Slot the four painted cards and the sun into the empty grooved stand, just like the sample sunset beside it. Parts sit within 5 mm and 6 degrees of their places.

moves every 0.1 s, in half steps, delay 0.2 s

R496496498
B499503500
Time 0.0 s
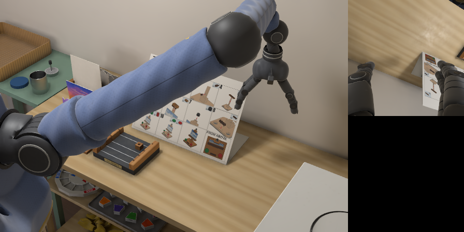C536 R581745605500600499402500520152t500408677i515590678m485590678e538633505

R497496499 B495512500
B491523500
B487534500
B483544500
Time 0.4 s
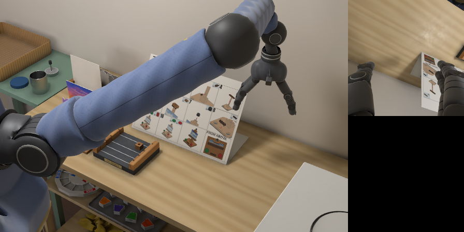C536 R576746604499600499402499520152t500408677i515590678m485590678e532632504

B479551500
B478556501
B477559501
B477560500
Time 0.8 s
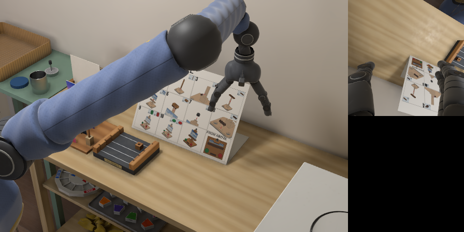C536 R552744600500600499402500520152t500408677i515590678m485590678e509632500

B478557500
B479552500
B482546500
B485537500
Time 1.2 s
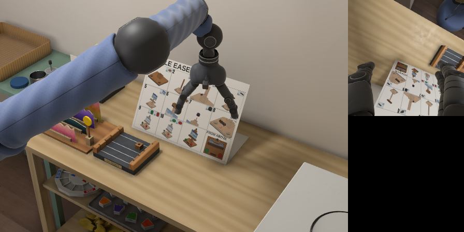C536 R526745596500600499402500520152t500408677i515590678m485590678e483633496

B489526500
B494515500
hold
hold
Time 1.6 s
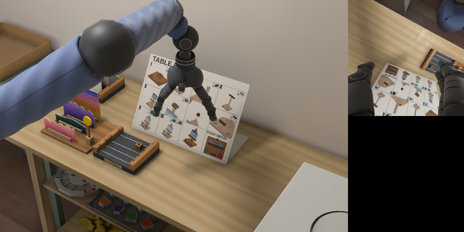C536 R513745593500600499402500520152t500408677i515590678m485590678e471633495

hold
hold
hold
hold
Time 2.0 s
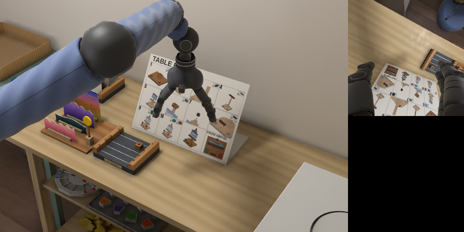C536 R514745593499600499402500520152t500408677i515590678m485590678e470633494

hold
hold
R482502505500496500500t500507500i500493500m500493500
R464506513500490500500t500512500i500488500m500488500
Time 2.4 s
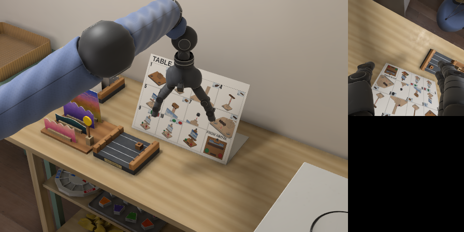C536 R513745593499600499402500520152t500408677i515590678m485590678e470633494

R444510522500484500500t500511500i500489500m500489500
R432516529502482499500t500509499i500490499m500490499
R418520535502478499500t500507499i500490499m500490499
R409524538500474500500t500506500i500489500m500489500
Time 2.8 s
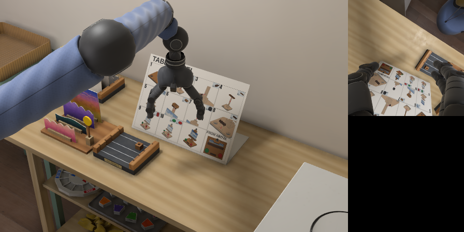C536 R503748598500600499400500510132t500422677i515576678m485576678e470632496

R406524541501474502500t500506500i500488500m500488500
R406524541501474502500t500507500i500488500m500488500
R408524540501474502500t500508500i500488500m500488500
R406522541503472501500t500508500i500488500m500488500
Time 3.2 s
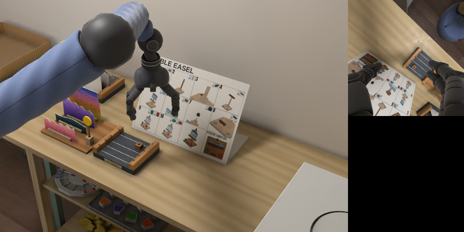C536 R486754606500600499400500493112t500429677i515563678m485563678e470632501

R406522541503474501500t500509500i500488500m500488500
R406524541501474502500t500509500i500488500m500488500
R406524541501474502500t500509500i500488500m500488500
R406524541502474503500t500509500i500488500m500488500
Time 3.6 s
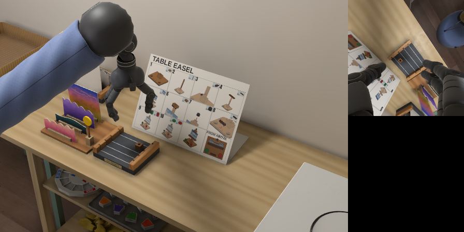C536 R463761616501600499405501470084t500441677i515547678m485547678e467629515

R406522541504472503500t500510500i500488500m500488500
R406524541503472501500t500512500i500488500m500488500
R406524541501474502500t500512500i500488500m500488500
R406524541501474502500t500512500i500488500m500488500e499526567
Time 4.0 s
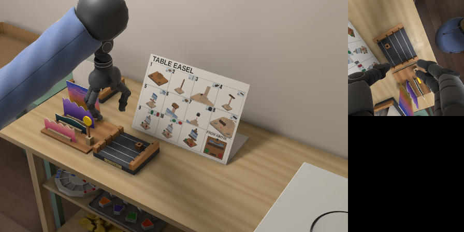C536 R443767626501600499413500451057t500453677i515533678m485533678e463627530

R406524541503474501500t500512500i500489500m500489500e505536566
R411524541503474501500t500512500i500495500m500495500e507542569
R411524541501474502500t500512500i500496500m500496500e508550571
R410526539501474502500t500512500e502548572
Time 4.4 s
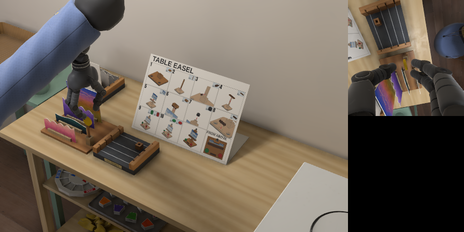C536 R425772634501600499423500437032t500466677i515521678m485521678e461630542

R413528537501476502500t500503499i500496499m500496499e487534574
R419528536501478502500t500510496i500490497m500490497e493540568
R432530529501480502500t500503499i500498499m500498499e491542562
R445532524501484502500t500510497i500495498m500495498e487530554
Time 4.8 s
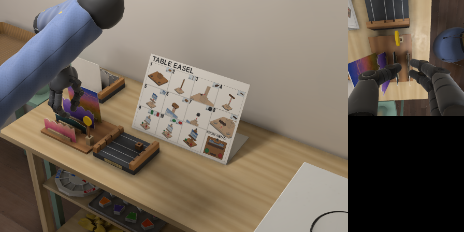C536 R404780643501600499438500422014t500478675i515515677m485515677e458640564

R462528514503490501500t500498502i500505501m500505501
R478524506t500499501i500501501m500501501
R491512500501498502500t500497502i500504502m500504502
R497502499500498500500t500499501
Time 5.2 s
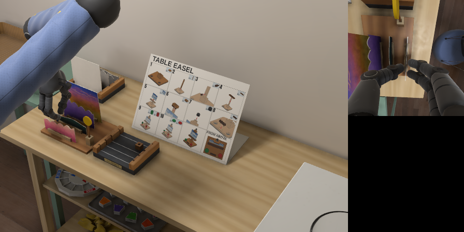C536 R396786647500600500444500417009t500483675i515514677m485514677e455643572

hold
Ri500501500m500501500
hold
hold
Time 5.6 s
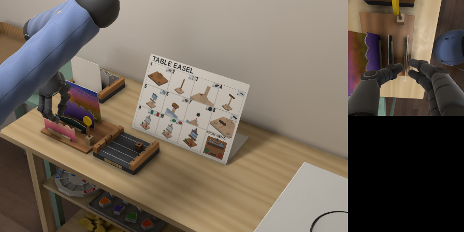C536 R396787647500600500445500416014t500481676i515517678m485517678e454644573

R496496497
hold
R496494497
hold
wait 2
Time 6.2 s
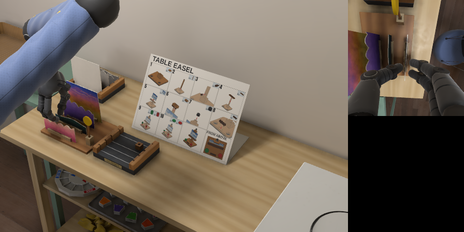C536 R395787647500600500445500416014t500481676i515517678m485517678e454644573

R498510497
R498520497
R497526499
R497528499
R498532497
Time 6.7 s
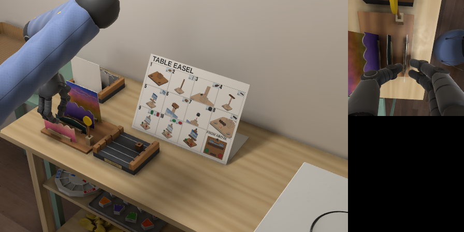C536 R395790647500600500445500416014t500481676i515517678m485517678e454645574

R498532497
R497526499
R497520499
R499510498e511520503
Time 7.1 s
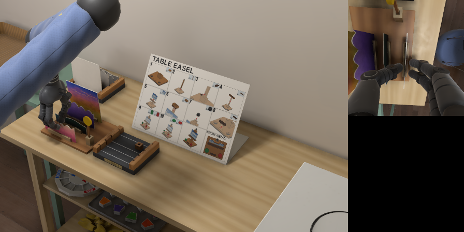C536 R395798647500600499445500416014t500481676i515517678m485517678e454649578

R499500498e511514499
hold
Rt500504500i500496500m500496500
Ri500495500m500495500
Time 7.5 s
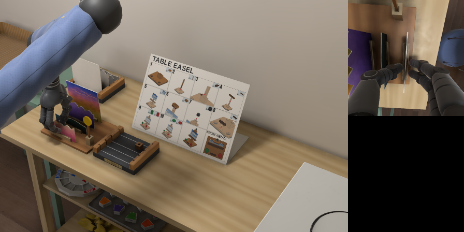C536 R396800647500600500445500416014t500481676i515517678m485517678e455651578

Rt500504500i500495500m500495500
Rt500504500i500495500m500495500
Rt500504500i500495500m500495500
Rt500504500i500495500m500495500
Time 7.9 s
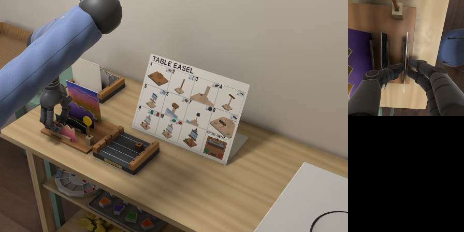C536 R395800647500600500445500416005t500485676i515512678m485512678e455651579

Rt500499500i500499500m500499500
Rt500503499i500498499m500498499
Rt500506497i500496498m500496498
Rt500508496i500495497m500495497
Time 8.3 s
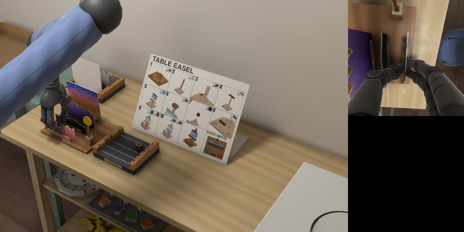C536 R395800647500600500445500416000t500487677i515509678m485509678e455651579

Rt500507497
R497494499t500507497i500495498m500495498
R497482499
R497466499
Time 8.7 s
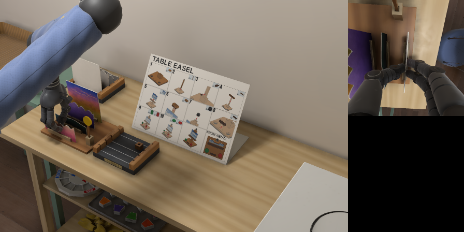C536 R395800647500600500445500416000t500488676i515509677m485509677e455651579

R496444497
R496424497
R498406497500500500500
R501396497e502458455
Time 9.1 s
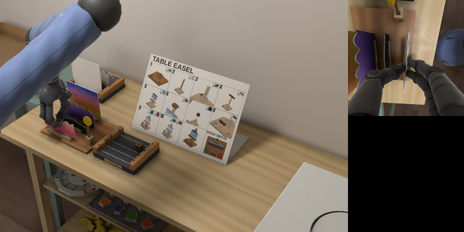C536 R395791647500600500445500416000t500489676i515509678m485509678e455645574

R508394493e520480450
R523402487498500501500e535500444
R554432474499500503500e548512430
R581462461499500503500e555518418
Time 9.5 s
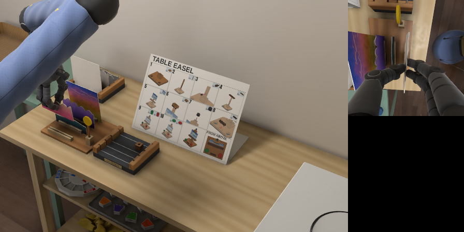C536 R397769646500600501445500416000t500489676i515509678m485509678e458639562

R594484451498500505500e555522414
R596496450498500505500e546518414
R596500450499500503500e543524418
R594500451499500503500e545536422
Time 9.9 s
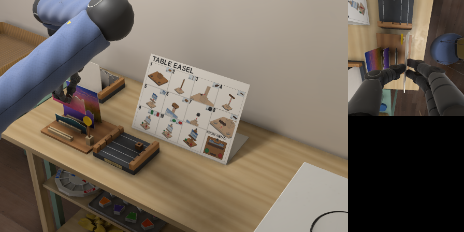C536 R415762638495600500445498416000t500489676i515509678m485509678e470642542

R595500453497500504500e544542423
R597500452497502504500e535538428
R592510455499502503500e527530434
R580522459501500502500
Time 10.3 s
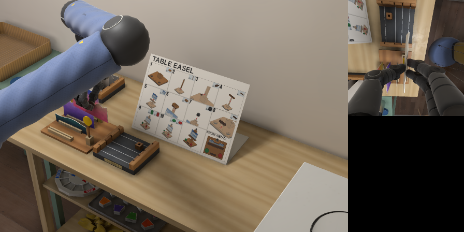C536 R436762628491600500445495416000t500489676i515509678m485509678e479650524

R555544471
R532562484499500498500
R512568493
R501564497499500498500
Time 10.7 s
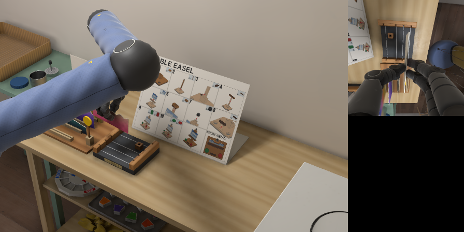C536 R452770620488599501445494417000t500489676i515509678m485509678e484658516

R497550499
R498534497
R498514497
hold
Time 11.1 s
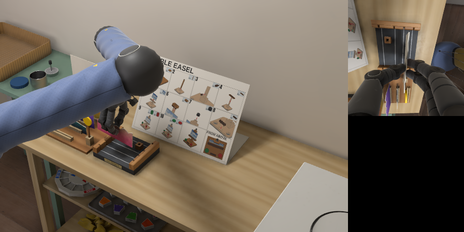C536 R453783620489599499445493417000t500489676i515509678m485509678e485661519

hold
hold
hold
R513502495498500501500e505512497
R526506492498498501500e507518496
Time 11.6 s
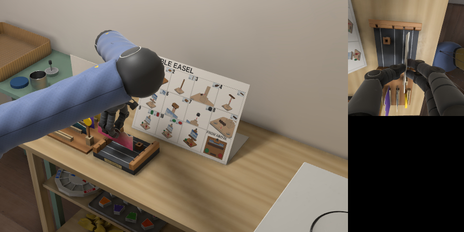C536 R453784620489599500445494417000t500489676i515509678m485509678e485662518

R526512492498498501500
R516516496
R505516497
R499510498
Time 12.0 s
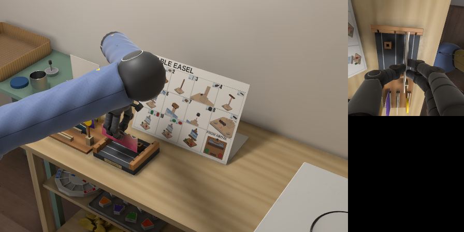C536 R458787619488599498446492416000t500489676i515509678m485509678e486664518

R499506498
R500506496
R500504496499500498500
R502502495
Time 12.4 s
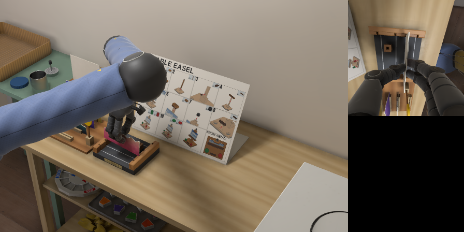C536 R458790619488599498446492416000t500489676i515509678m485509678e486665518

R499502498497500495500
R496502500496500493500
R494502501493500492500
R494502501496500493500
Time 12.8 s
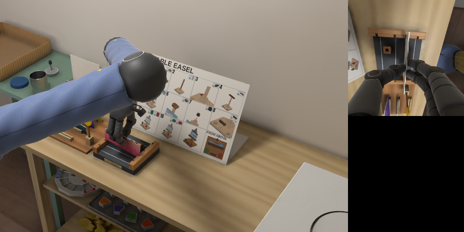C536 R459791618491600497446492416000t500489676i515509678m485509678e485663521

R494502501496500493500
R494504501
R494506501
R496510500
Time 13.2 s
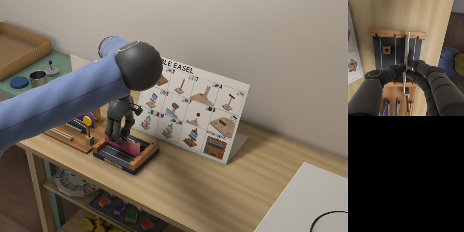C536 R458792619495600493446492417000t500489676i515509678m485509678e483660527

R496512497
R498510497
R497506499
R497504499
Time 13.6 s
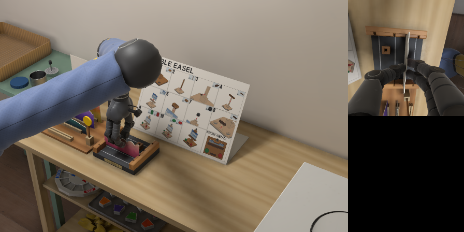C536 R458796619495600493445492417000t500489676i515509678m485509678e483661528

R497500499
hold
hold
Rt500503499i500497499m500497499
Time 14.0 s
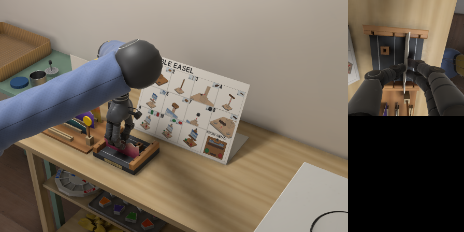C536 R458797619495600493445492417000t500489676i515509678m485509678e483662528

Rt500501500i500499500m500499500
Rt500498500i500502500m500502500
Rt500497500i500503500m500503500
Rt500496500i500504500m500504500
Rt500495500i500506500m500506500
Rt500497500
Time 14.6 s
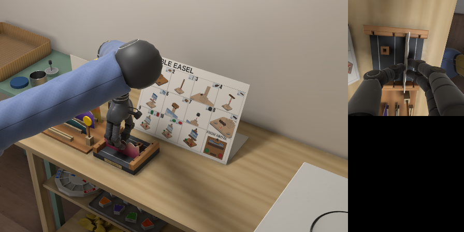C536 R458797619495600493445492417004t500485676i515512678m485512678e483662528

hold
hold
Rt500499500m500501500
hold
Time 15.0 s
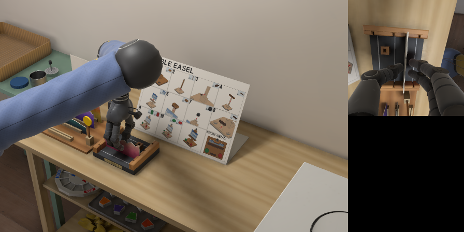C536 R458797619495600493445492417011t500482676i515516678m485516678e483662528

hold
hold
hold
hold
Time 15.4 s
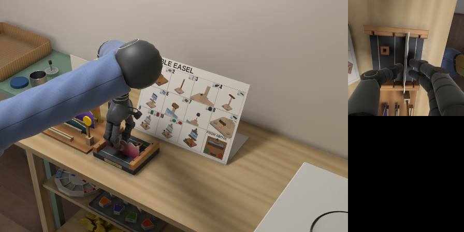C536 R458797619495600493445492417013t500481676i515517678m485517678e483662528

hold
hold
R497480499i500501500
R497460499
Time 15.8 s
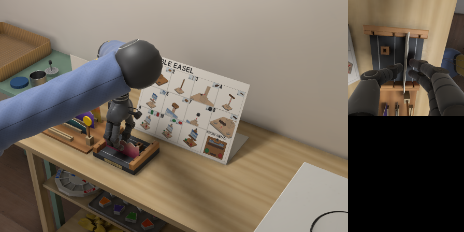C536 R458797619495600493445492417013t500481676i515517678m485517678e483662528

R497440499e499488482
R494428501
R482418513503500498500
R467416528507500496500
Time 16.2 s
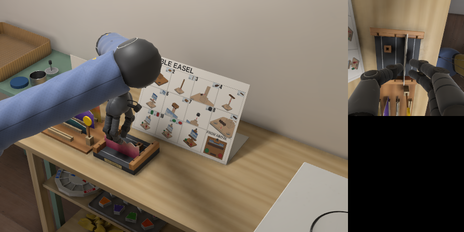C536 R457785619495600494445492417013t500481676i515517678m485517678e483658525

R451428544511500491500
R437448556515500489500
R430466563516500488500e478476542
R426480565518500487500
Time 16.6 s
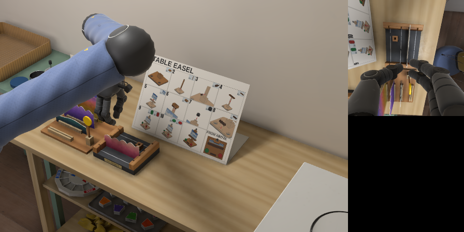C536 R448771629501600502445502416013t500481676i515517678m485517678e477648528

R424490568521500488500
R424494568521500488500
R425496567519500489500
R425496567519500489500e464486571
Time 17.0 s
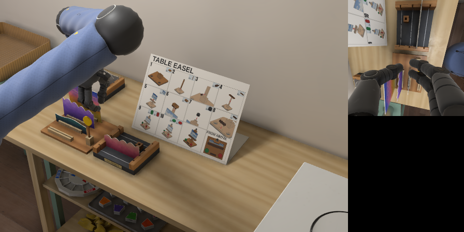C536 R432769644511598516446519418013t500481676i515517678m485517678e470642541

R425496567522500490500e461492573
R428498564521500488500e460492571
R436498554517500490500e476516567
R448496546514500492500e488526555
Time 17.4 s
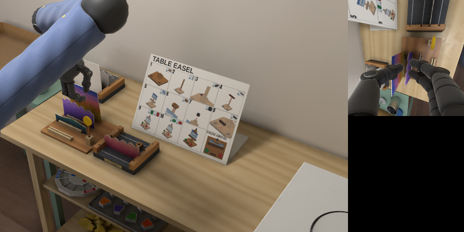C536 R417769659520594529449535422013t500481676i515517678m485517678e459637558

R466498533510500494500
R475498521507500496500
R484496509
R494496501503500501500
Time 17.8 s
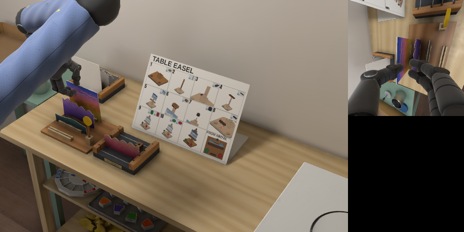C536 R408769667524590536450543425013t500481676i515517678m485517678e454639568

hold
hold
R497508499
R496522497
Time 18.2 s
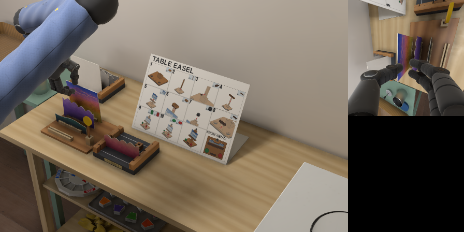C536 R408769668524590537450544425013t500481676i515517678m485517678e454639568

R496536497
R497546499
R500556500501498497500e509540527
R501560502
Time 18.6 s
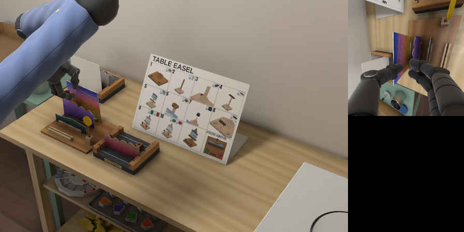C536 R408775668524590537450544425013t500481676i515517678m485517678e454641570

R502558503
R502548503
R501538502
R500532500
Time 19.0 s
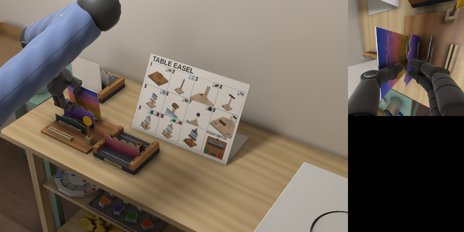C536 R409790669524590537451544425013t500481676i515517678m485517678e455649578

R499526498
R498518497t500503500i500496500m500496500
R494508494t500504500i500495500m500495500
R492500491t500504500i500495500m500495500
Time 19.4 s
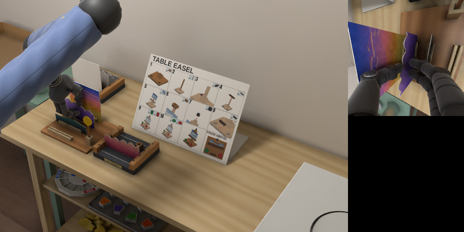C536 R409796669524590537451544425012t500482676i515517678m485516678e455653581

Rt500504500i500495500m500495500
Rt500504500i500495500m500495500
Rt500499500i500495500m500495500
Rt500502499i500498499m500498499
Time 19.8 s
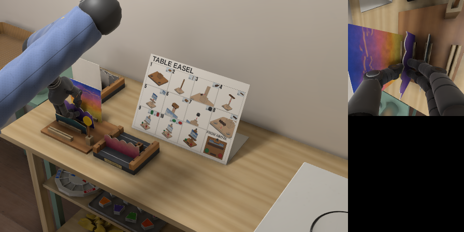C536 R408796668524590537451544425002t500486677i515511679m485511679e455653581

Rt500505498i500497498m500497498
Rt500509496i500496497m500496497
R496494497
R496482497497502502500i500494498m500494498
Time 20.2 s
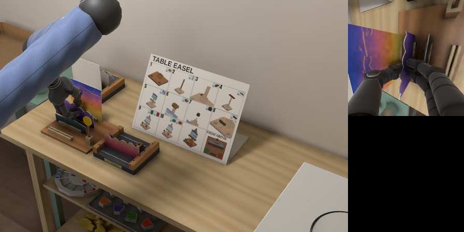C536 R408797668524590537451544425001t500487676i515510678m485510678e455653581

R496466497494502506500t500507498e511494482
R497446495491500508500e515486469
R504432491485500511500i500495498e516480459
R524426477478500515500e530482439
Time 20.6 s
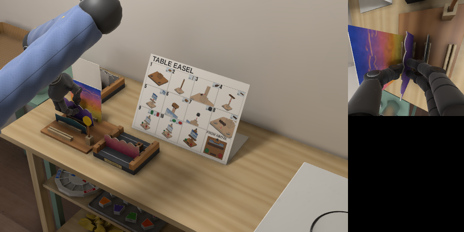C536 R408790667521592533449539423000t500489676i515509678m485509678e456650577

R548432459474500519500
R567452444477500520500
R577472436482498517500
R582486433485498513500
